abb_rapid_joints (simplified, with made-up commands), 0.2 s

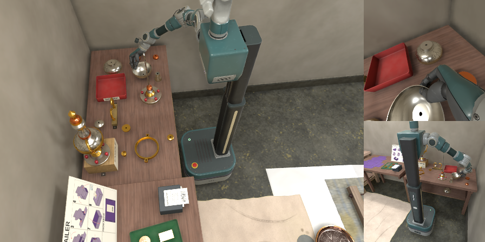R joints 9 58 -39 53 137 -32 -11, 456 -451 765, 17 73 -66, 79 -50 -35, 0, tips 16 41 123, 21 52 126, 8 53 125, -12 48 122, -28 49 109. Torso joints 815. Base. Camera 351 858 2165, -9 -51 -86, -99 17 0
MoveAbsJ [8.8,58.3,-38.7,53.3,137.5,-31.7,-11.4], v10, fine, tool0;
g_MoveTo 0.0;
Set_thumb [15.7,41.5,123.4];
Set_index [21.4,52.0,125.6];
Set_middle [8.4,52.7,124.6];
Set_ring [-11.7,47.7,121.6];
Set_little [-27.8,48.9,109.3];
Set_torso [815.0];
Set_base [0.0,0.0,0.0];

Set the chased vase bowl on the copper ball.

MoveAbsJ [7.0,63.2,-39.0,60.3,137.2,-29.5,-6.7], v150, fine, tool0;
g_MoveTo 0.3;
Set_thumb [21.1,80.7,99.3];
Set_index [18.7,26.7,111.6];
Set_middle [5.4,39.7,117.6];
Set_ring [-10.7,41.5,118.4];
Set_little [-27.6,49.8,109.3];
